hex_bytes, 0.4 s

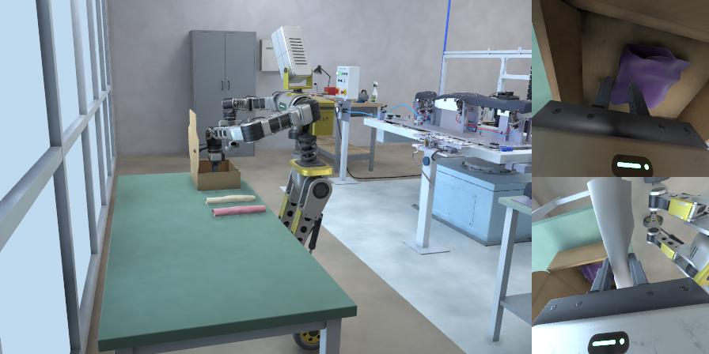R -172 429 2377, 7 96 -27, 97 0 26, 29. L -230 537 2113, 0 100 5, -24 -5 97, 28. Base. Camera 580, 0 25 97, 100 -2 0

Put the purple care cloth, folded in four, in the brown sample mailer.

93787079A7F6816804CB781980C8FE800800800BED800800800
